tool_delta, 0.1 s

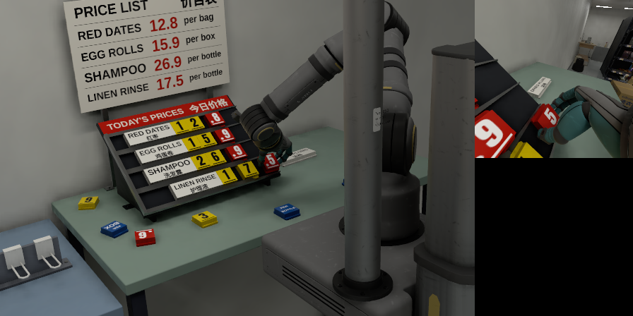R 46 513 1380, -31 82 49, 85 0 53, 35, tips 13 14 105, 18 62 105, 4 62 106. Base. Camera 574, -2 34 94, 100 7 0

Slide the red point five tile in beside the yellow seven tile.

R497481504500499500485t501516497i500490498m500492498
